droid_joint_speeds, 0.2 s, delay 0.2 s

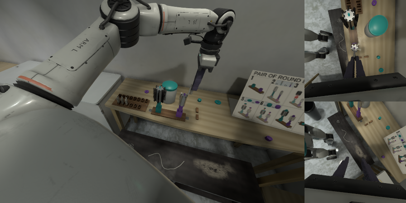R joints 118 64 -98 104 -65 89 -29, 443 -264 328, 9 28 -96, 95 -32 0, 51. L joints 109 15 -112 58 -66 87 150, 585 135 257, -1 1 -100, 92 38 0, 6. Torso joints 325. Base. Head 38 46. Camera 134 49 576, 55 43 -72, 61 -79 0

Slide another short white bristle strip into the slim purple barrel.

[0.00, 0.00, 0.00, 0.00, 0.00, 0.00, 0.00, 0.60, 0.00, 0.00, 0.00, 0.00, 0.00, 0.00, 0.00, 1.00, 0.000, 0.000, 0.000, 0.00, 0.00, 0.00]
